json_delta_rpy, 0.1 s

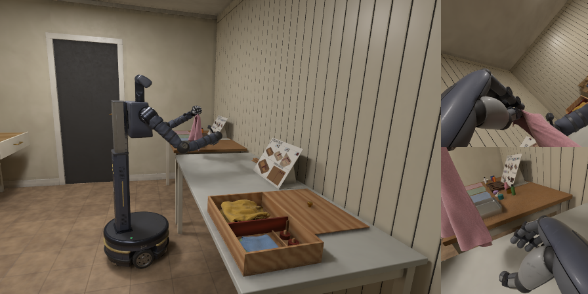R 591 -117 166, -36 68 -63, 80 58 17, 49, tips 15 15 124, 21 79 125, 4 79 125, -12 80 122, -28 82 109. L 559 52 401, -8 -91 -41, 28 37 -88, 0, tips 13 -42 124, 22 -50 125, 2 -48 126, -13 -47 122, -28 -49 109. Base. Camera -378 -2128 605, 47 86 -21, 88 -47 4

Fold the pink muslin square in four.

{"left": {"position": {"x": -0.2, "y": 0.8, "z": -0.1}, "rotation": {"roll": 0.2, "pitch": -0.1, "yaw": -2.0}}}
